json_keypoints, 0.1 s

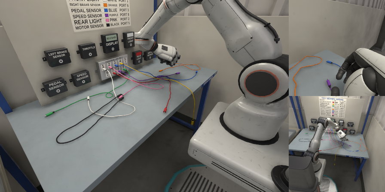R 598 -360 102, 16 -54 -82, -89 -44 12, 11, tips 24 43 154, 25 88 156, 9 62 105, -14 57 93, -30 56 84. Base. Camera 85 503 422, 57 -64 -52, -76 -65 -2
{"arm": {"points": [579.4, -295.0, 200.7, 612.0, -353.6, 100.1, 584.6, -367.1, 103.7], "thumb": [24.4, 43.0, 154.2], "index": [25.2, 88.4, 156.3], "middle": [8.6, 61.9, 104.6], "ring": [-13.9, 56.8, 93.0], "little": [-30.3, 55.6, 84.4]}, "base": [0.0, 0.0, 0.000]}

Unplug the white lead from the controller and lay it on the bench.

{"arm": {"points": [599.8, -238.7, 209.7, 636.5, -296.7, 110.1, 611.3, -314.1, 115.8], "thumb": [24.5, 43.1, 155.0], "index": [24.4, 89.8, 156.9], "middle": [8.6, 61.9, 105.4], "ring": [-13.9, 56.8, 93.6], "little": [-30.1, 55.7, 85.1]}}
